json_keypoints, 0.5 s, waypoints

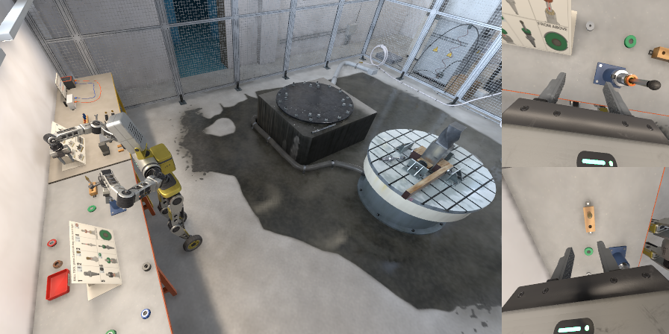R 501 -354 349, 0 0 -100, -100 6 0, 44. L 369 90 287, 35 -7 -93, -18 -98 0, 71. Base. Camera 161 1389 1570, -42 -54 -73, -80 60 1
{"right": {"points": [500.7, -354.9, 468.6, 532.7, -356.2, 348.7, 468.8, -352.4, 348.6]}, "left": {"points": [326.7, 98.5, 399.4, 360.9, 45.6, 287.6, 377.2, 134.8, 287.2]}, "base": [0.0, 0.0, 0.000]}

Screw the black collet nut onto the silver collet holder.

{"right": {"points": [500.9, -354.7, 469.0, 532.9, -356.1, 349.0, 469.0, -352.3, 349.0]}, "left": {"points": [357.9, 288.5, 344.9, 376.2, 237.9, 227.9, 392.4, 329.7, 227.9]}, "base": [0.1, 0.0, 0.000]}
